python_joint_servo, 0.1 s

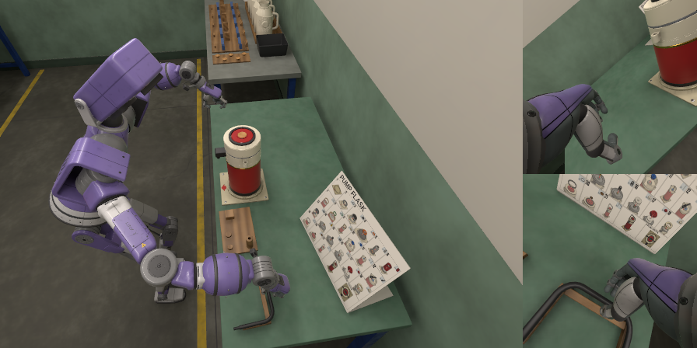R joints 74 54 -57 62 71 -60 -2, 535 -430 53, -34 -2 -94, 94 7 -34, 25, tips 15 27 125, 24 67 125, 6 67 126, -10 40 66. L joints -7 64 43 118 74 -68 -1, 401 430 233, 1 0 -100, -98 18 -1, 28, tips 17 -17 106, 16 -76 108, 6 -44 74, -10 -40 66. Torso joints 427. Base. Camera 448 -817 1122, 10 66 -75, 99 -14 0
right.servo_j([1.294, 0.950, -0.991, 1.078, 1.245, -1.043, -0.027])
right.gripper.move(0.025)
right.move_thumb(0.015, 0.027, 0.125)
right.move_index(0.024, 0.067, 0.125)
right.move_middle(0.006, 0.067, 0.126)
right.move_ring(-0.010, 0.040, 0.066)
left.servo_j([-0.121, 1.116, 0.743, 2.056, 1.292, -1.184, -0.021])
left.gripper.move(0.028)
left.move_thumb(0.017, -0.017, 0.106)
left.move_index(0.016, -0.076, 0.108)
left.move_middle(0.006, -0.044, 0.074)
left.move_ring(-0.010, -0.040, 0.066)
torso.move(0.427)
base.move(0.000, 0.000, 0.000)

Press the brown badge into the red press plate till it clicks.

right.servo_j([1.275, 0.919, -0.991, 1.026, 1.242, -1.008, -0.053])
right.gripper.move(0.026)
right.move_thumb(0.015, 0.026, 0.125)
right.move_index(0.024, 0.068, 0.125)
left.servo_j([-0.121, 1.116, 0.744, 2.056, 1.292, -1.184, -0.022])
left.move_ring(-0.010, -0.041, 0.065)
